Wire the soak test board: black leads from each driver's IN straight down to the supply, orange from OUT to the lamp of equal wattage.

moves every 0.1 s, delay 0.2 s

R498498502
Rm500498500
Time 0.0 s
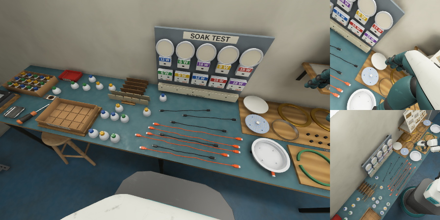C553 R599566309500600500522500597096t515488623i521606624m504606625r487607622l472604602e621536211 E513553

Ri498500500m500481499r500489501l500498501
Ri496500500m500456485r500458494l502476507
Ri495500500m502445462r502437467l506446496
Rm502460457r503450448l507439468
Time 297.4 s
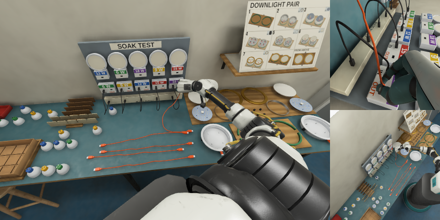C550 R522641417490557582401499488000t518540623i516556624m507545563r490542556l478542551e577601309 E464550

Ri505474487r500501499
R499498509t500518492i504482492m500500502r500500501l501499501
R499498505t498502498i501497498m500499505r500499504l501499503
R498500501500500500500t495490501i495507501m499500508r500499506l501498507
R497497498t495487502i490510501r500499505
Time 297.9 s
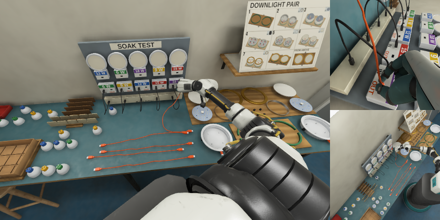C550 R522641418490556582401499489000t521539623i525556625m507545564r490542557l478541552e577601309 E464550

Rt495487502i494509501m500500506l500499504
Rt498493501i497505500m500500502r500500502l500499502
R499498500500501499500t500499500i500501500m500500502r500500502
R499498501501501499500i500499500m500499501r500500502l500500501
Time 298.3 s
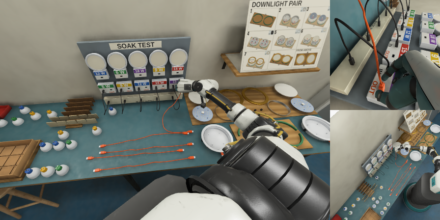C550 R522641416490556582401499488013t514527624i515566626m506545572r490541563l479539558e579600307 E464550

R499498501m500499501r500500502
Rt500501500m500499501
Rr500499501
hold
Rt500499500i500501500
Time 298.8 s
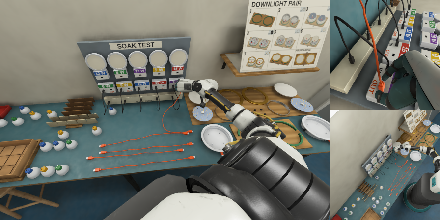C550 R522641417491556583401500489012t515528624i515566626m506543574r490541566l478539559e578601307 E464550

R499497497
R500496496
R500495495
R500494493
R500493490
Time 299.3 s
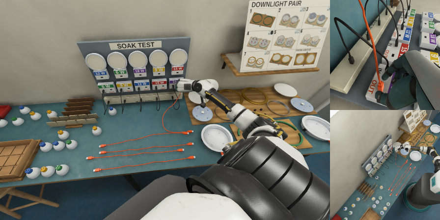C550 R522640416491556583401500489013t515527624i515567626m506543574r490540566l478539559e579600307 E464550

R500491487
R495488484499498500500
R488487480499495499500
R477488475499491499500
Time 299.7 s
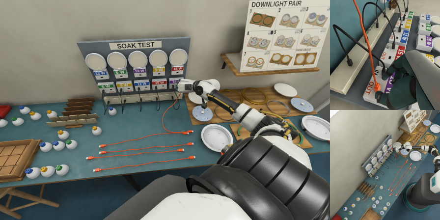C550 R522638412491556582401500489013t515527624i515567626m506543574r490540566l478539559e584596305 E464550

R468491470499488499500
R461494468499487499500
R458497468499486500500
R456499469499485500500
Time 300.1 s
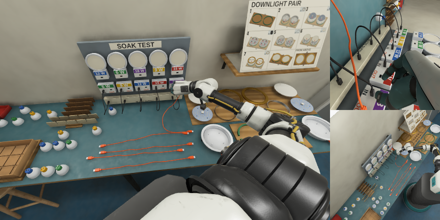C550 R512634401480557580403501475013t515527624i515567626m506543574r490540566l478539559e588592304 E464550

R455501470500484500500
R454502470500484501500
R454503470500485501500
R455503471500485501500
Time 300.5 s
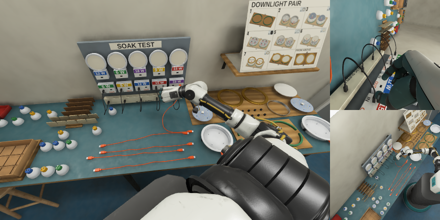C550 R493635388464557573411501455013t515527624i515567626m506543574r490540566l478539559e581602303 E464550

R455504472500484501500
R455505472499484501500
R456506472499485500500
R455507472500484500500
